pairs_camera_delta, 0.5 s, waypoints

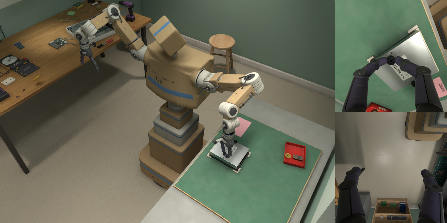R -503 -293 1900, 2 71 70, 80 41 -44, 126, tips 0 -74 146, 0 74 147. L 310 224 1583, 2 71 70, -34 -66 67, 14, tips 0 15 145, 0 -15 146. Base. Camera 1386, -2 -71 -70

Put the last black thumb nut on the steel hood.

R: position x=+0 y=+0 z=+0 rotation rx=-0.1 ry=+0.0 rz=+0.0 | L: position x=+0 y=+15 z=+16 rotation rx=+0.3 ry=+3.8 rz=+3.7 grip=-14 thumb thumb_x=+0 thumb_y=-10 thumb_z=-4 index index_x=+0 index_y=+14 index_z=-5 | base forward=-1 left=+0 turn_left=+0.0
